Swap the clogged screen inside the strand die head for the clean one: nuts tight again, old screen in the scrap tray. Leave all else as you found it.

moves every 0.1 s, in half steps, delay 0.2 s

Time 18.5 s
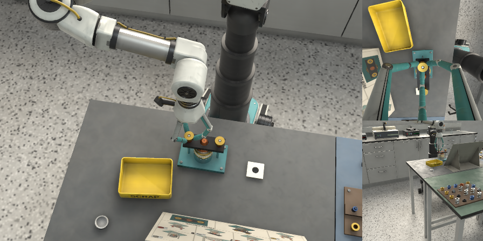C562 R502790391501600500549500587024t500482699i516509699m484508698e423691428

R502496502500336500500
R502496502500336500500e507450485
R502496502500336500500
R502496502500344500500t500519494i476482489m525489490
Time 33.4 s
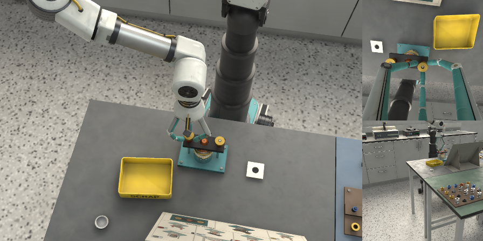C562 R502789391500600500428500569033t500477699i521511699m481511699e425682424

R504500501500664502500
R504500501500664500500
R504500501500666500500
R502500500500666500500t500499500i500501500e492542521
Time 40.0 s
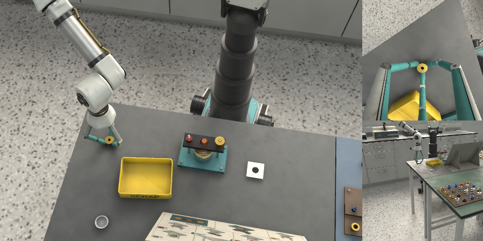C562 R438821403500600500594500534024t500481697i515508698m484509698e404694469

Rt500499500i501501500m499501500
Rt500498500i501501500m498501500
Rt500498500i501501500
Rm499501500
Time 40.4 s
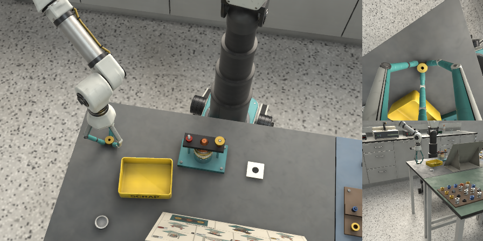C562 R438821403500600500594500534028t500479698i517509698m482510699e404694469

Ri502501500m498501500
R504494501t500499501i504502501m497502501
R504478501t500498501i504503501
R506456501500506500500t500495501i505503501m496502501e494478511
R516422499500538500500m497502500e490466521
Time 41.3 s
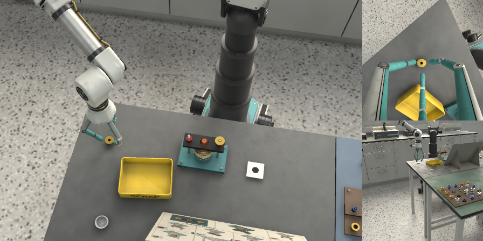C562 R440809402500600499599500512043t500472699i524513699m476514699e402689472

R625410481502634500500e512496443
R634422479502634500500
R640432478502634500500
R644442476500636500500
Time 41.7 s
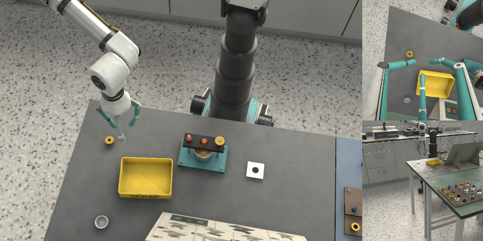C562 R457793399500600500583500445043t500472699i524514699m476514699e404688464

R648450477500636500500e544524398
R652458478500636500500e553526392
R652462476500636500500e564528387
R655470474500636500500
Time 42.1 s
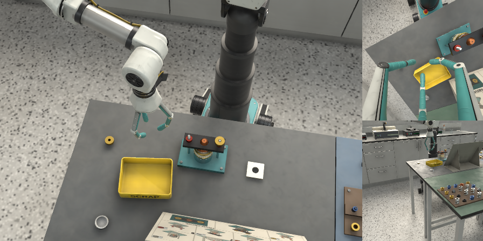C562 R479784395500600500525500403043t500472699i524514699m476514699e411692447

R654478476498636498500
R654488476498636500500
R650498475498632500500e601558408
R631514480498618500500e594558427
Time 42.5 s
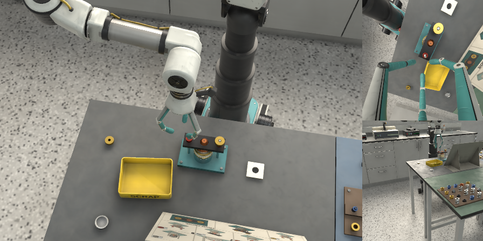C562 R503780391500600500454500411043t500472699i524514699m476514699e424699429

R604532484498600498500
R565552491498568498500
R535562498t500502500i498499500m502499500
R514550502t500504500i496498500m504498500
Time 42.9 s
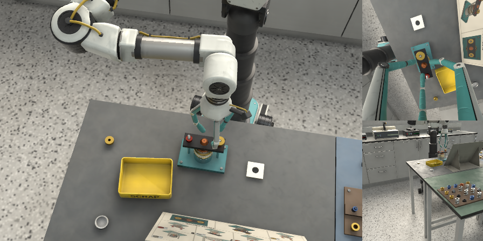C562 R522783387500600500411500455043t500472699i524514699m476514699e438708419

hold
Rt500504500i496498500m504498500
Rt500504500i496498500m504498500
Ri496498500m504498500
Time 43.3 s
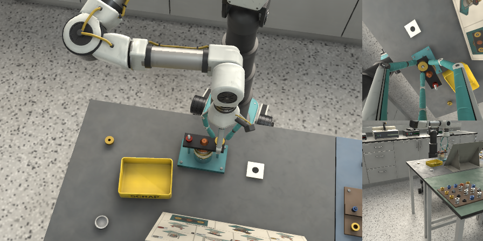C562 R525790387501600500407500465036t500476699i521512699m479512699e439712420

R502500500t500504500i496498500m504498500
Rt500504500i501500500m504498500
Ri501500500m499500500
Rt500508497i488493496m511493496
Rt500516494i477487491m522487491
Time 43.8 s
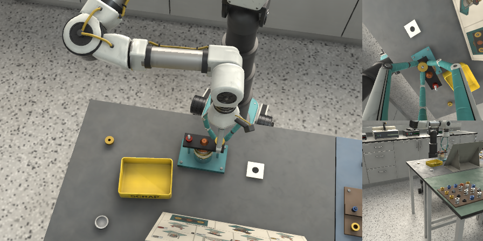C562 R525790387501600500407500464028t500481699i519511700m483510700e439713420

hold
Rt500517494i477487491m524487490
hold
Ri476487491
hold
R502498500500490502500
R502498502500480502500
R502498502500470500500
R502498502500462500500
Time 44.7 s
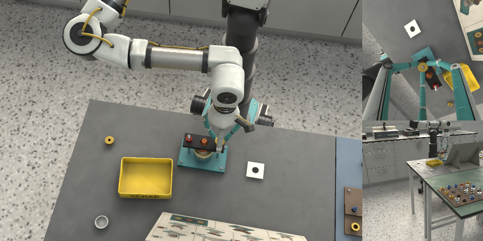C562 R525791387500600500407500462024t500482698i516509699m484509699e440712419

R502498502500454500500e495478493
R502498500500448500500
R502498500500442500500t500519493i474485489m528486488
R502498500500438500500t500517495i477487491m525488490
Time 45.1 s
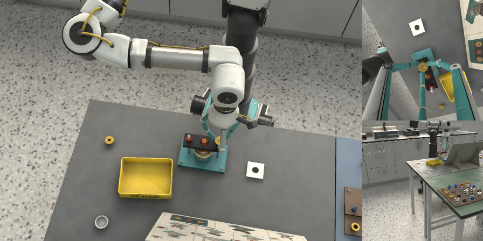C562 R525791387500600500417500444024t500482698i516510699m484509699e439710418

R502498500500436500500
R502498500500436500500
R502498500500452500500
hold
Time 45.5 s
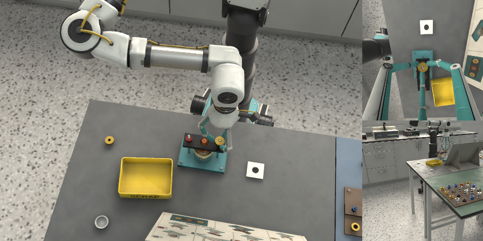C562 R525791387500600500440500420024t500482698i516510699m484509699e439707417

hold
hold
hold
hold
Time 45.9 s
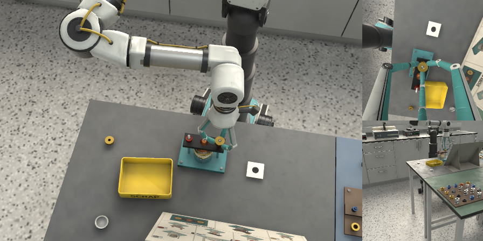C562 R525791387501600500454500411024t500482698i516510699m484509699e439706417

R502498500500472502500t500515495i479488492m523489491e499484494
R502498500500442502500t500514495i480488492m522490491
R502498500500404502500i481489493m521490492
R502498500500376500500t500513496m521491492e500456486
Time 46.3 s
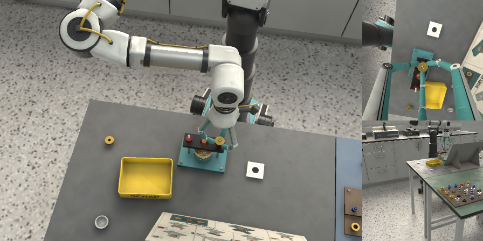C562 R525791387500600500464500407024t500482698i516510699m484509699e439704416

R502498502500358500500i482490493
R502498500500350500500m520491492
R502498500500346500500e505448483
R504498501500346500500t500512496m519491493
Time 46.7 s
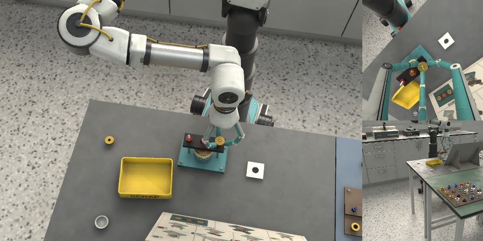C562 R525790387500600499533499406024t500482698i516510699m484509699e440697413

R504498501500344500500
R504498503500344500500i483490494
R504498503500344502500t499513496i482490493m521491492e511448484
R504498503500344502500t499512497i483490494m519492493
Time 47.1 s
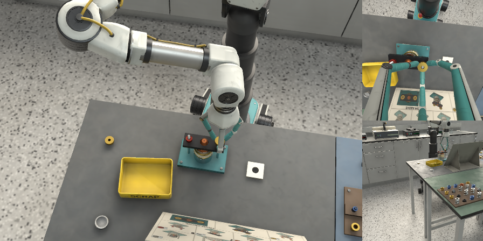C562 R525790387501600500592499462024t500482698i516509699m484509699e441690411

R504498503500344502500
R504498503500344500500
R502498502500346500500
R502498502500346500500t499513496i483491494e517448487
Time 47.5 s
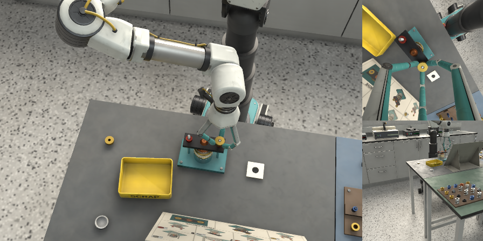C562 R525790387500600500590500544024t500481699i516509699m484509699e443682408

R502498502500344502500t499513496
R502498502500344502500t499513496
R502498502500344500500m519493493
R502498502500344500500t499515496i481489493m522491492
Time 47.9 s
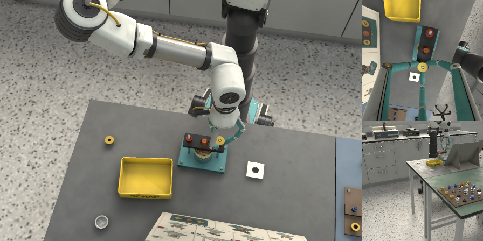C562 R525790387500600500528500596024t500482698i516509699m484509699e446674406

R502498502500344500500t499514496i482490494m521492493
R502498502500346500500t499516495i479488492m523490491e526456490
R502498502500346500500t499518494i477487491m526489490
R502498502500352500500i475486489m526488489
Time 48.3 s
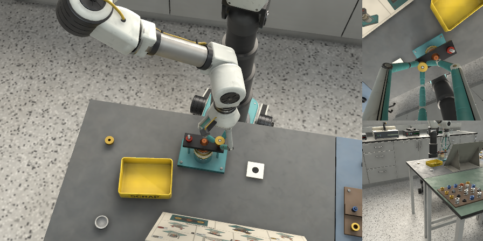C562 R525790387500600500447500585024t500482699i517509699m484509699e450668404

R502498502500390500500
Rt499518494i475487490
hold
hold
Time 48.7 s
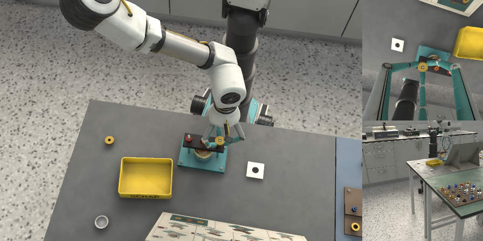C562 R525790387500600500406500535024t500482698i517509699m484509699e453663403

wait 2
Rt499514496i481490493m520490493
R502498502500504500500t500505499i493497498m507497498
R502498502500516500500t500499500i501500500m499500500
R502498502500536500500t500499500i501501500m499501500
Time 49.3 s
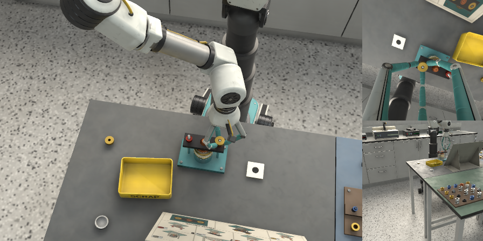C562 R525790387500600500405500532024t500482698i517509699m484509699e453663403

R502498500500576500500t500498500i501501500m498501500
R502498500500614502500t500498500i501501500m498501500
R502498500500644502500t500496500i504502500m496502500
R502498500500658502500t500495500i504503500m496503500e474542510
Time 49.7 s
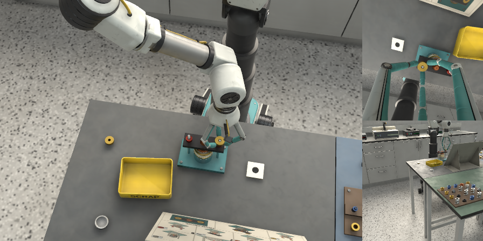C562 R525790387501600500416500554029t500479699i519510699m482510699e451665404

R504498501500664500500t500497500
R504498501500664500500m498501500
R504500501500666500500e478548512
R502500502500666502500
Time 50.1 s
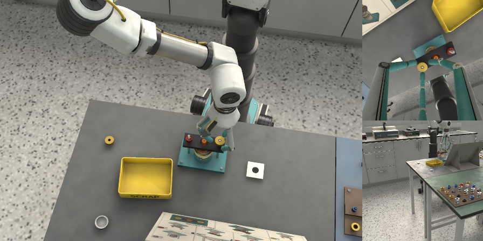C562 R525790387500600500484500599039t500474699i523513699m478513699e447672405

R502498500500666502500t500499500
R502498502500666500500e481548515
R502498500500666500500
R504498503500666500500
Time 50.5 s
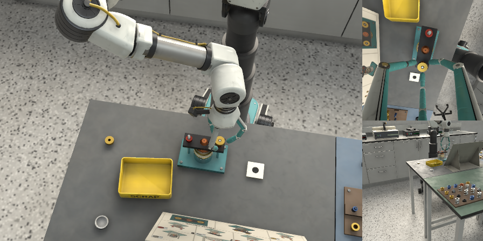C562 R525790387500600500567500574040t500474699i523513699m477513699e444680407

R502498500500666500500
R502500502500666500500e485548518
R502500502500666500500
R504498501500664500500
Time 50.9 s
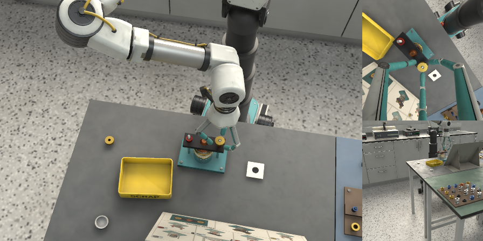C562 R525790387500600500600500494040t500473699i523513699m477513699e441688410

R502498500500664502500
R502498500500666500500e493550519
R502498502500666500500
R504498501500666500500
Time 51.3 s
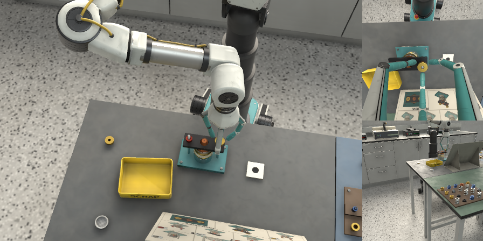C562 R525790387500600500558500419040t500473699i523513699m477513699e440696413

R502500502500666500500e496552522
R502500500500666500500t500501500i498499500m502499500
R502500500500666500500i497498499m503498499
R502498500500658500500t500507498i490494497m510494497e500552524
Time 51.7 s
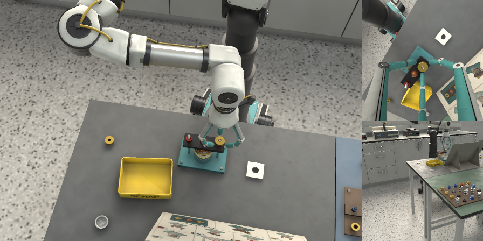C562 R525790387500600500472500404040t500473699i523513699m477513699e439704416

R502498502500618502500t500503500i497498500m503499500
R502498502500574502500t500507501i498499501m502499501
R504498503500536502500t500499501i499500501m501499501
R504498503500510500500t500506497i488494496m511493496
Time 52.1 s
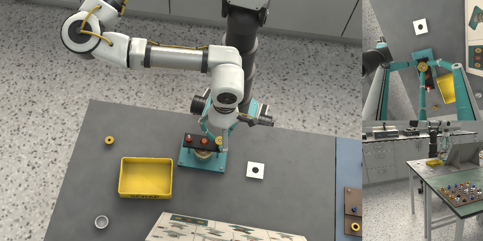C562 R525790387500600500413500451029t500478698i518510698m483511698e439711419

R504498501500460500500t500510496i483491494m516491494
R504498501500408500500t500504499i490495497m508495497e494468489
R504498501500366500500t500505499i489493496m510495497
R504498503500346500500t500507498i487491495m514494495e496444479
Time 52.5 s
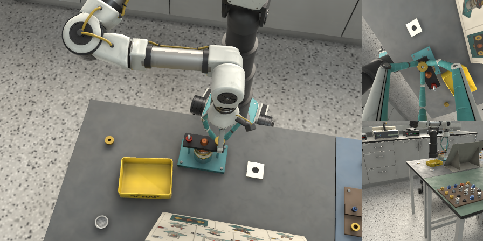C562 R525790387500600500413500451025t500481697i517510699m484508698e439710418

R504498503500340500500t500509497i486490494m516494494
R504496503500338500500t500510497i483489493m519492493
R504496503500338500500t500508498i486490495m516494495e499444482
R502496502500336500500t500509497i484489493m519492493
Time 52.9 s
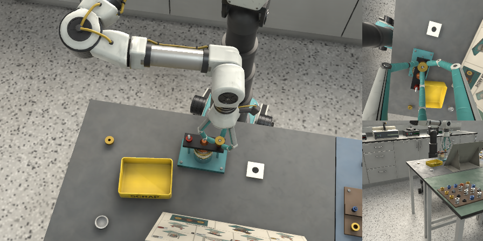C562 R525790387500600500475500403025t500481697i516510698m484508698e439702415

R502498502500336500500t500512496i481488492m522491491
R502498502500336500500t500510497i483489493m519492493e505446485
R504496503500336500500t500511497i481488493m522491492
R504496503500336500500t500513496i478486491m524490491
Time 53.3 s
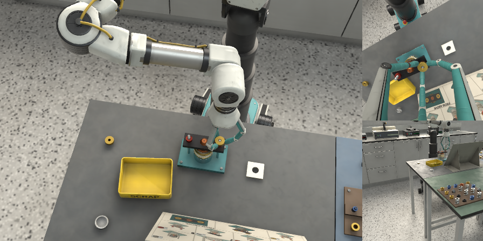C562 R525790387500600500559500419024t500481697i516509698m484509698e440693412

R502496502500336502500t500511497i481488493m522491492
R502496502500336502500t500514495i479487491m524490490e513446484
R502496502500336502500
R502496502500336500500
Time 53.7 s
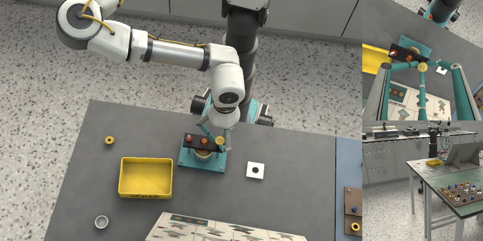C562 R525790387500600500600500495024t500481697i516509698m484508698e442686409

R502496502500336500500t500513496
R502496502500336500500e519448485
R502496502500336502500
R502496502500336502500
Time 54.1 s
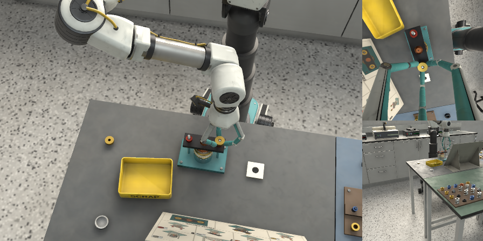C562 R525790387501600500567500574024t500481697i516509698m484508698e445678407

R502496502500336500500m525491491
R502496502500336500500
R502496500500336500500e524450490
R502496500500336500500
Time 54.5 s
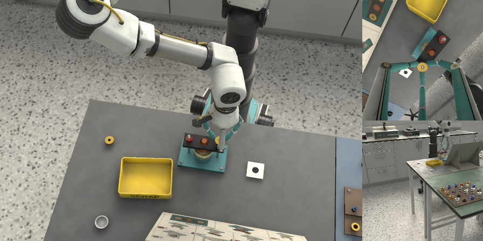C562 R525790387500600500485500599024t500481697i517508698m485509698e448670405

R502496500500336500500
R502496500500344500500
R502496500498386500500
R502496500498434500500i477488491m524491491
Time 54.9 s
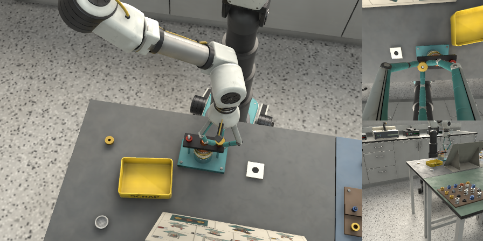C562 R525790387500600500414500551024t500481697i517508698m485509698e453663403

Rt500507498i485493494m516495494
R502498500500490500500
hold
hold
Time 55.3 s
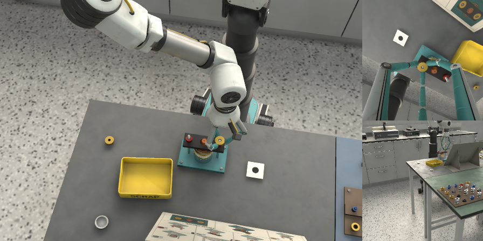C562 R525790387500600500401500514025t500481697i517509698m485509698e454661403

hold
Rt500505499i488494496m513496496
R502496500500508500500t500502500i496498499m504499499
R502496500500536500500t500499500i501500500m499500500
R504498501500572500500t500499500i501501500m499501500
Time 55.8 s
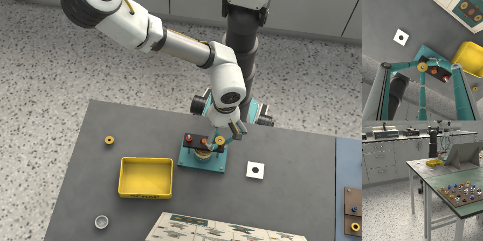C562 R525790387500600500401500514026t500480698i517509698m484509698e454661403

R504498503500610500500t500498500i501501500m499501500
R502498502500638500500i501501500m499500500e478534508
R502498502500654500500
R502498502500662500500t500501500
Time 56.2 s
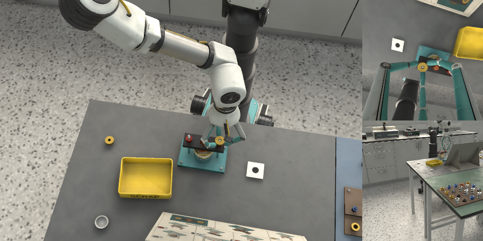C562 R525790387501600500419500559030t500478698i519510699m482511699e451665404

R502500502500664500500
R502500500500666500500t500498500i502502500m497502500
R502500500502666502500t500497501i503502501e480546511
R502498500502666502500t500497501
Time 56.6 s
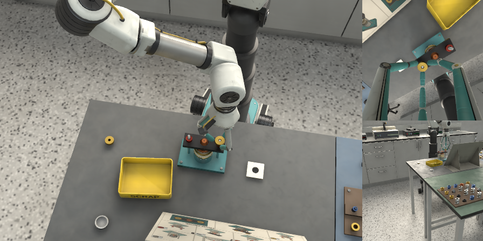C562 R525790387501600500494500600031t500478698i520511699m481511699e447672406

R504498503500666500500t500498501m498501501
R504498503500666500500t500498501i501501500e479544515
R502500502500666500500
R502498500500666500500
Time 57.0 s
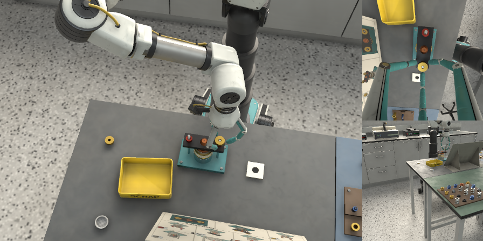C562 R525790387500600500574500567038t500475699i522512700m478513699e444679407

R502498500500666500500
R504498503500666500500
R504498503500666500500e487550518
R504498501500666500500
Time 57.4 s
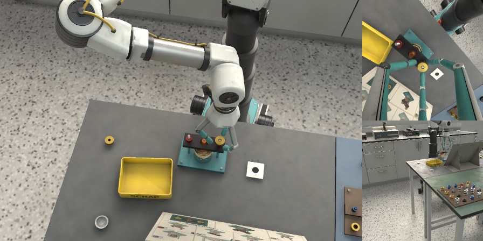C562 R525790387500600500599500483040t500474700i523513699m477513700e441687410

R502498500500666500500
R502500500500666500500e491548519
R502500502500666500500
R502498500500666500500
